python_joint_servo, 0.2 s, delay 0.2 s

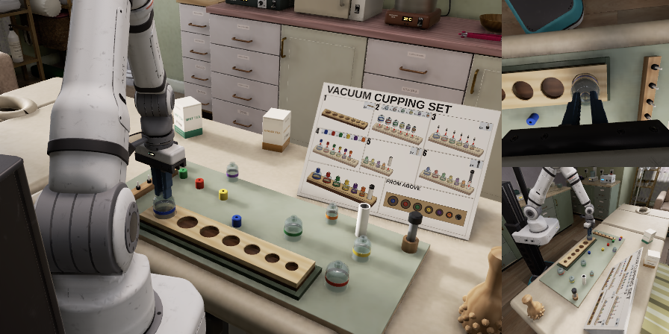R joints -11 33 121 0 26 32, 498 85 105, 0 0 -100, 36 93 0, 14. Torso joints 518. Base. Camera -394 -309 698, 86 18 -48, 21 -98 1
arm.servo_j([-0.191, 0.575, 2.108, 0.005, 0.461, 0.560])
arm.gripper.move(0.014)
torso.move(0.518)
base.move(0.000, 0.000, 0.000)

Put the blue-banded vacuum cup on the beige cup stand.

arm.servo_j([-0.191, 0.592, 2.108, 0.005, 0.445, 0.560])
arm.gripper.move(0.009)
